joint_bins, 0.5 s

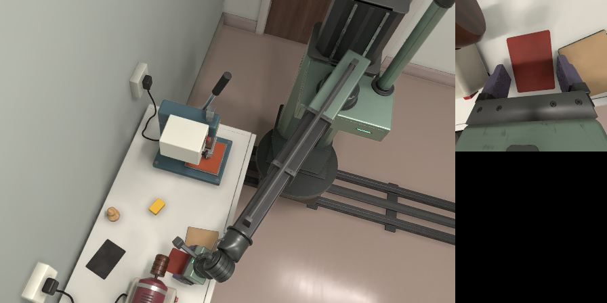R joints 18 211 211 -32 -84 -99, 820 -347 28, -7 -53 -85, -99 12 0, 79. Torso joints 513. Base. Camera 1088 -268 1269, -48 -5 -87, -27 96 10

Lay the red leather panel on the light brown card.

130 129 129 139 128 125 214 128 128 128 128
